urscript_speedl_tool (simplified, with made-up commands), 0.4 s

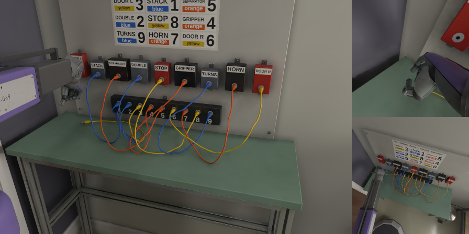R -480 460 1122, -37 92 -9, -6 7 100, 7, tips 17 29 104, 18 66 105, 6 36 87, -9 32 79, -18 32 70. Base. Camera 1367, 0 42 91, 100 1 0

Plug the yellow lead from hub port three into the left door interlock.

speedl(in_tool([-0.179, 0.030, 0.080, 0.03, -0.01, -0.12]), a=5)
rq_move(237)
set_thumb([0.000, 0.000, 0.000])
set_index([0.000, 0.000, 0.000])
set_middle([0.000, 0.000, 0.000])
set_ring([0.000, 0.000, 0.000])
set_little([0.000, 0.000, 0.000])
set_base([0.000, 0.000, 0.000])
